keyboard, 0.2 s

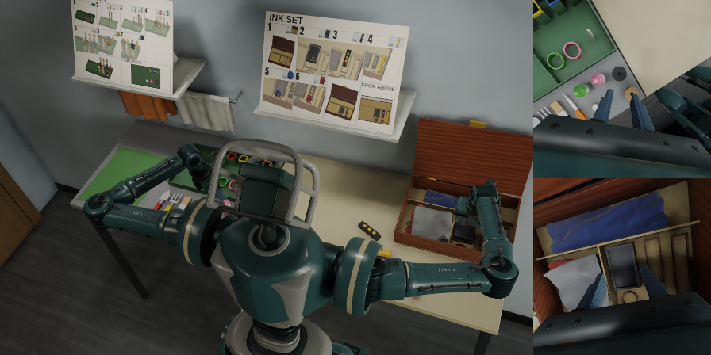R 432 1441 996, -1 96 27, 92 12 -38, 60. L -354 1331 1114, 25 97 4, 37 -5 -93, 31. Base. Camera 1512, -11 75 65, 99 15 0

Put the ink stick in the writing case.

R> a4 r14 s3 k1 q2 l1 x1
